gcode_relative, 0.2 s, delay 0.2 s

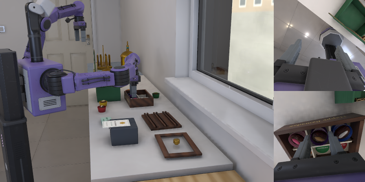R 570 -114 52, 0 0 -100, 38 92 0, 47. L 441 333 370, 0 0 -100, 0 -100 0, 94. Base. Camera -341 -1511 509, 54 80 -25, 83 -56 -2

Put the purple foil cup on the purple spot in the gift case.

T1 G91 G1 X-0.1 Y0.0 Z1.6 A0.0 B0.0 C0.0 S49.9
